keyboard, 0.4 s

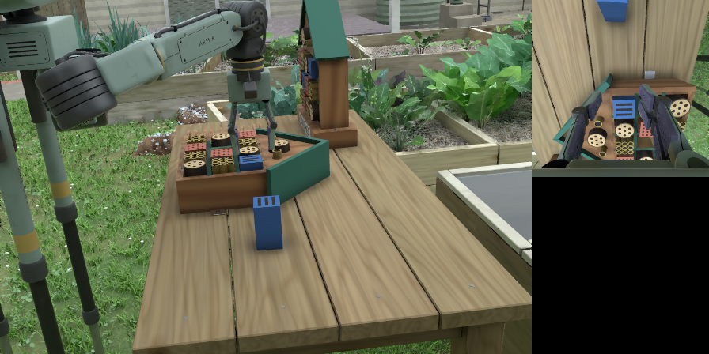R -49 357 1086, 0 100 0, -100 0 -6, 60. Base. Camera 505, -3 37 93, 100 7 0

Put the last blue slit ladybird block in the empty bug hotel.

> d12 f1 s89 e1
